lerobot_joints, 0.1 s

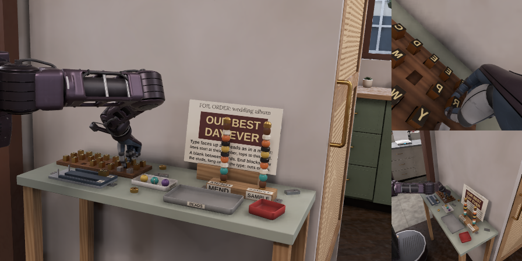R joints 89 25 -114 93 -133 52 -99, 571 -35 26, 0 0 -100, 99 15 0, 5, tips 12 27 104, 13 52 105, 6 36 57, -8 34 52, -17 33 47. Torso joints 638. Base. Camera -541 -975 462, 83 51 -21, 53 -85 5
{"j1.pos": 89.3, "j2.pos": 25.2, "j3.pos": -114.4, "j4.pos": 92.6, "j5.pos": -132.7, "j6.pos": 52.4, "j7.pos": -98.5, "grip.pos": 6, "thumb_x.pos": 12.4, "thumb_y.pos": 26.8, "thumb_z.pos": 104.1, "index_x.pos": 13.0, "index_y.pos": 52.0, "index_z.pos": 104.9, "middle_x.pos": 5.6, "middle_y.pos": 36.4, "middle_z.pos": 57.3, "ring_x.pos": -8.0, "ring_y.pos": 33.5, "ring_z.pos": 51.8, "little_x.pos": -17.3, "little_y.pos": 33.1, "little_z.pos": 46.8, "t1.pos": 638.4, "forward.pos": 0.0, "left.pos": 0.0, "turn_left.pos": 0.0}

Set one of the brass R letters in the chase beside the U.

{"j1.pos": 92.0, "j2.pos": 26.2, "j3.pos": -113.7, "j4.pos": 95.2, "j5.pos": -130.3, "j6.pos": 54.2, "j7.pos": -99.3, "grip.pos": 0, "thumb_x.pos": 14.4, "thumb_y.pos": 42.8, "thumb_z.pos": 98.0, "index_x.pos": 15.9, "index_y.pos": 36.8, "index_z.pos": 99.2, "middle_x.pos": 5.5, "middle_y.pos": 36.3, "middle_z.pos": 55.6, "ring_x.pos": -8.0, "ring_y.pos": 33.6, "ring_z.pos": 50.9, "little_x.pos": -17.4, "little_y.pos": 33.1, "little_z.pos": 45.2, "t1.pos": 638.5, "forward.pos": 0.0, "left.pos": 0.0, "turn_left.pos": 0.0}
